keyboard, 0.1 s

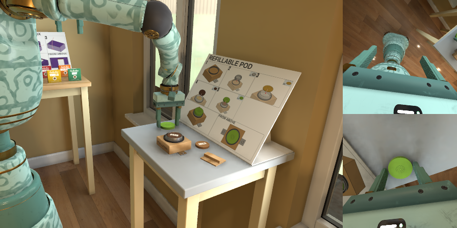R 0 388 968, -1 100 0, -94 -1 -33, 64. L -402 64 1121, 0 100 0, 86 0 -51, 110. Base. Camera 403, 1 34 94, 100 -3 0

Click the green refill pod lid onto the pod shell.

R> x22
